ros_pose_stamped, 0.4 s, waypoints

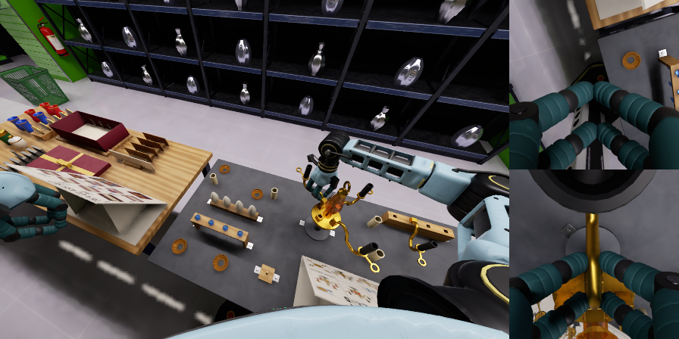R 427 -310 185, -11 -5 -99, 25 -97 2, 4, tips 18 -11 129, 19 10 130, -19 11 130, -19 -11 130. L 341 371 399, 0 0 -100, 67 -75 0, 0, tips 19 6 130, 19 -7 131, -19 -4 130, -19 9 130. Base. Head -10 50. Camera 129 -13 735, 63 -11 -77, -17 -98 0
right_pose: {position: {x: 0.4268, y: -0.3098, z: 0.1846}, orientation: {x: 0.990, y: 0.124, z: -0.057, w: 0.016}}
right_gripper: {position: 0.0045}
right_thumb: {thumb_x: 0.0185, thumb_y: -0.0107, thumb_z: 0.1295}
right_index: {index_x: 0.0186, index_y: 0.0100, index_z: 0.1304}
right_middle: {middle_x: -0.0186, middle_y: 0.0111, middle_z: 0.1298}
right_ring: {ring_x: -0.0186, ring_y: -0.0107, ring_z: 0.1297}
left_pose: {position: {x: 0.3407, y: 0.3707, z: 0.3993}, orientation: {x: 0.934, y: 0.357, z: 0.000, w: 0.001}}
left_gripper: {position: 0.0000}
left_thumb: {thumb_x: 0.0191, thumb_y: 0.0058, thumb_z: 0.1299}
left_index: {index_x: 0.0186, index_y: -0.0073, index_z: 0.1306}
left_middle: {middle_x: -0.0186, middle_y: -0.0042, middle_z: 0.1305}
left_ring: {ring_x: -0.0186, ring_y: 0.0087, ring_z: 0.1304}
base: {forward: 0.0000, left: 0.0000, turn_left: 0.000}
head: {pan: -0.174, tilt: 0.874}

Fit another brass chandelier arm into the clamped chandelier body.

right_pose: {position: {x: 0.4269, y: -0.3096, z: 0.1682}, orientation: {x: 0.990, y: 0.128, z: -0.056, w: 0.009}}
right_gripper: {position: 0.0000}
right_thumb: {thumb_x: 0.0183, thumb_y: 0.0069, thumb_z: 0.1204}
right_index: {index_x: 0.0166, index_y: -0.0200, index_z: 0.1105}
right_middle: {middle_x: -0.0206, middle_y: -0.0139, middle_z: 0.1158}
right_ring: {ring_x: -0.0206, ring_y: 0.0132, ring_z: 0.1157}
left_pose: {position: {x: 0.3407, y: 0.3710, z: 0.3992}, orientation: {x: 0.932, y: 0.361, z: 0.001, w: 0.002}}
left_gripper: {position: 0.0010}
left_thumb: {thumb_x: 0.0191, thumb_y: 0.0043, thumb_z: 0.1292}
left_index: {index_x: 0.0186, index_y: -0.0041, index_z: 0.1287}
left_middle: {middle_x: -0.0186, middle_y: -0.0008, middle_z: 0.1283}
left_ring: {ring_x: -0.0186, ring_y: 0.0052, ring_z: 0.1290}
base: {forward: -0.0001, left: 0.0000, turn_left: 0.000}
